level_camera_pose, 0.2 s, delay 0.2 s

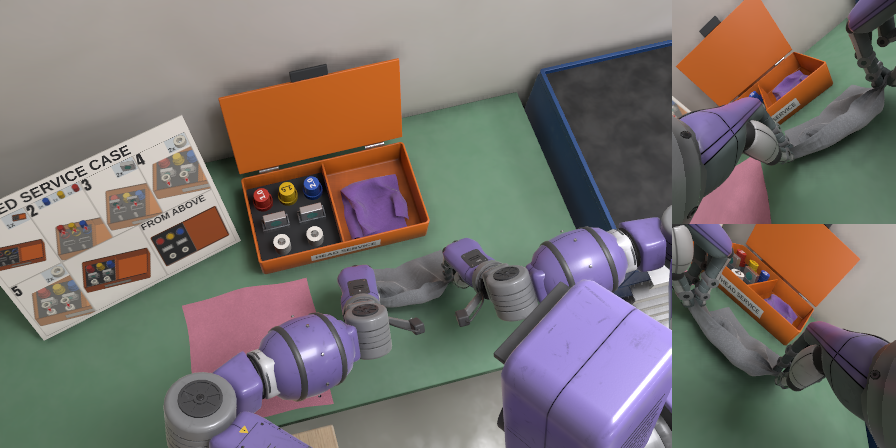R 189 1238 452, -2 100 5, -42 -6 91, 0, tips 14 37 125, 24 50 125, 6 52 126, -10 43 56. L 19 1238 411, -1 100 6, 16 6 -99, 0, tips 15 -36 126, 21 -48 125, 4 -50 127, -12 -47 122. Base. Camera 1300, -2 91 41, 100 3 0
R547809363498600505458494591000t500500500i500500500m500500500r500500500 L505810353499600506516506401000t500500500i500500500m500500500r500500500 B500500500

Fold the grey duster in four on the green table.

R547802363497600509464490593000t502520493i498493497m500492496 L503802352498599510519511402000t502477492i500508497m500507497
